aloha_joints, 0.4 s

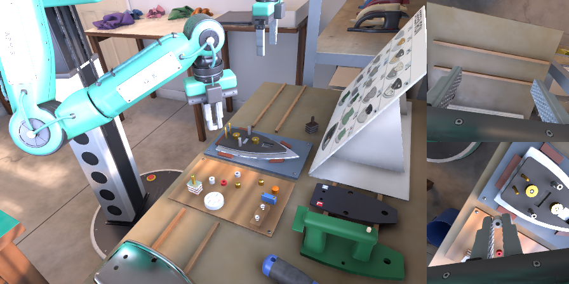R joints -2 20 -17 121 20 -112 93, 396 -232 894, 0 0 -100, 92 40 0, 12. L joints 82 23 -105 102 -101 74 -118, 515 44 987, -1 0 -100, 33 94 0, 91. Torso joints 801. Base. Camera 527 -794 1254, -20 79 -58, 98 17 -11
[1.428, 0.408, -1.833, 1.779, -1.766, 1.294, -2.061, 0.83, -0.035, 0.345, -0.297, 2.118, 0.342, -1.954, 1.616, 0.11, 0.801, 0.000, 0.000, 0.000]

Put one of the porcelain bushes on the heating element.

[1.429, 0.408, -1.833, 1.782, -1.767, 1.294, -2.057, 0.83, 0.049, 0.245, -0.392, 2.007, 0.274, -1.941, 1.651, 0.08, 0.802, 0.000, 0.000, 0.000]
